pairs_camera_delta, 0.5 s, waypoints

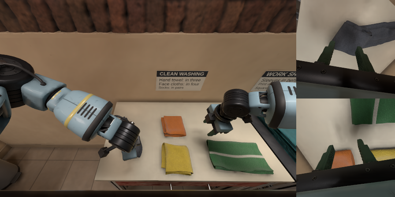R 286 138 537, 0 59 81, 0 81 -59, 55. L -80 217 508, -6 51 86, -21 -84 49, 50. Base. Head 0 44. Camera 1410, 0 -72 -69

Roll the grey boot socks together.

R: position x=+0 y=+0 z=+0 | L: position x=+7 y=+40 z=+41 rotation rx=-0.2 ry=+0.3 rz=-0.3 | base forward=+0 left=+0 turn_left=+0.0
